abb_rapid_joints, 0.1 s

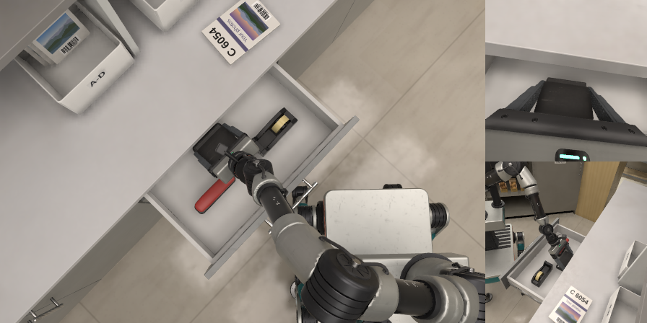R joints -81 55 -31 102 -36 -15 -116, 412 540 799, 46 46 -76, 71 -71 0, 107. Torso joints 162. Camera 215 457 1917, 12 0 -99, -2 -100 0
MoveAbsJ [-81.1,54.9,-31.1,102.4,-36.4,-14.5,-115.7], vmax, fine, tool0;
g_MoveTo 106.8;
Set_torso [162.3];

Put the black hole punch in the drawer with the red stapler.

MoveAbsJ [-81.4,55.4,-31.3,102.4,-35.9,-14.8,-115.7], vmax, fine, tool0;
g_MoveTo 127.7;
